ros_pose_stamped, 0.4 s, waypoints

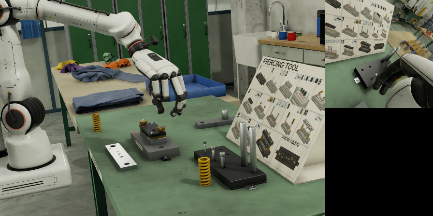R 497 -288 147, 2 -2 -100, 48 -88 3, 43, tips 22 34 176, 33 99 178, 9 98 178, -14 57 94, -30 55 85. Base. Camera 129 -1501 469, 27 93 -24, 95 -30 -9
pose: {position: {x: 0.4973, y: -0.2876, z: 0.1475}, orientation: {x: 0.969, y: 0.248, z: 0.007, w: 0.012}}
gripper: {position: 0.0433}
thumb: {thumb_x: 0.0215, thumb_y: 0.0341, thumb_z: 0.1765}
index: {index_x: 0.0334, index_y: 0.0989, index_z: 0.1785}
middle: {middle_x: 0.0093, middle_y: 0.0985, middle_z: 0.1775}
ring: {ring_x: -0.0139, ring_y: 0.0573, ring_z: 0.0937}
little: {little_x: -0.0302, little_y: 0.0555, little_z: 0.0845}
base: {forward: 0.0000, left: 0.0000, turn_left: 0.000}

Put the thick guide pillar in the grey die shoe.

pose: {position: {x: 0.5593, y: -0.4192, z: 0.1700}, orientation: {x: 0.934, y: 0.358, z: 0.009, w: 0.018}}
thumb: {thumb_x: 0.0215, thumb_y: 0.0336, thumb_z: 0.1765}
index: {index_x: 0.0338, index_y: 0.0996, index_z: 0.1787}
middle: {middle_x: 0.0097, middle_y: 0.0984, middle_z: 0.1783}
ring: {ring_x: -0.0139, ring_y: 0.0575, ring_z: 0.0935}
little: {little_x: -0.0299, little_y: 0.0551, little_z: 0.0842}
base: {forward: -0.0001, left: 0.0000, turn_left: 0.000}
